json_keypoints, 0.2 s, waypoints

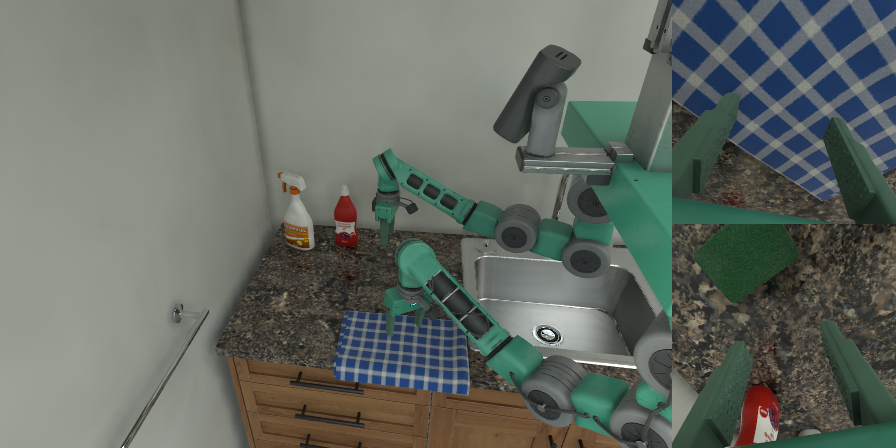R 488 -399 113, 0 0 -100, 18 98 0, 58. L 416 -99 39, 8 -8 -99, 84 54 2, 72. Base. Camera 390 763 912, 18 -82 -54, -98 -19 -5
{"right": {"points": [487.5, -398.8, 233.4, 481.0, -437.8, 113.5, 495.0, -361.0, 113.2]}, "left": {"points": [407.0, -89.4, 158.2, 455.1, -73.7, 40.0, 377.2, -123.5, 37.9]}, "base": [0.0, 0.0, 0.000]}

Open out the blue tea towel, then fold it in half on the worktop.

{"right": {"points": [487.4, -398.9, 233.4, 486.4, -438.4, 113.5, 489.6, -360.4, 113.2]}, "left": {"points": [438.3, -105.3, 162.6, 480.2, -96.9, 43.9, 408.4, -128.1, 42.1]}, "base": [0.0, 0.2, 0.000]}
